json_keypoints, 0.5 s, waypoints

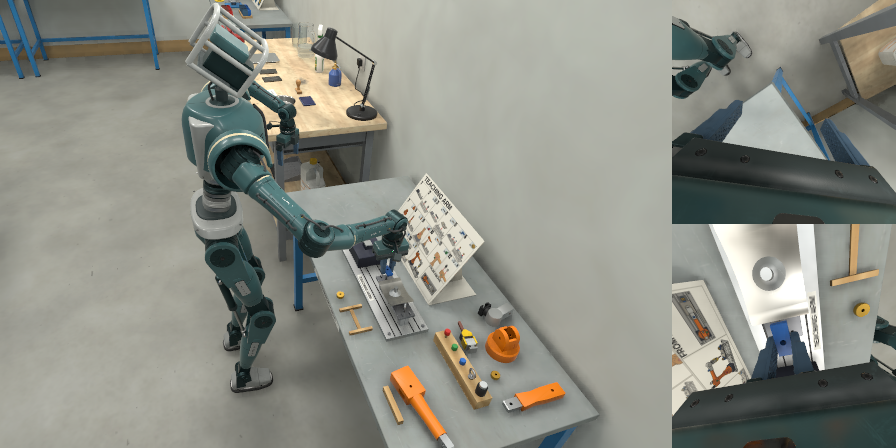R 498 -368 874, -1 1 -100, -100 -4 1, 20. L 301 344 932, 0 0 -100, 71 70 0, 110. Base. Camera -34 -1388 1956, 25 74 -62, 96 -28 5
{"right": {"points": [498.8, -368.8, 993.5, 517.7, -367.0, 873.4, 478.2, -368.4, 873.7]}, "left": {"points": [300.1, 344.2, 1052.0, 346.8, 389.7, 932.1, 254.5, 298.1, 931.9]}, "base": [0.0, 0.0, 0.000]}

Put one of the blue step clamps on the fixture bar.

{"right": {"points": [498.0, -368.0, 982.0, 507.7, -367.4, 862.0, 487.7, -368.3, 862.0]}, "left": {"points": [300.0, 344.3, 1052.0, 346.7, 389.8, 932.1, 254.5, 298.2, 931.9]}, "base": [0.1, 0.1, 0.000]}
